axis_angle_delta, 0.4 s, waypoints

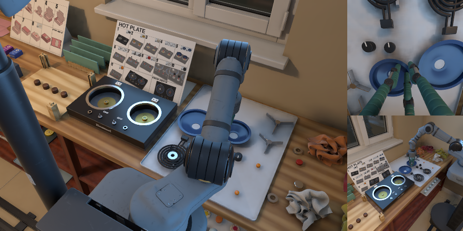R 621 53 42, 0 1 -100, -64 77 1, 27. Base. Camera -227 -198 982, 62 35 -70, 50 -87 1

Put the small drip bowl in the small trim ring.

position: 0.0 0.0 0.0; rotation: -0.30 -0.44 -0.85 0.5; gripper: 1.0
base: 0.0 0.0 0.0
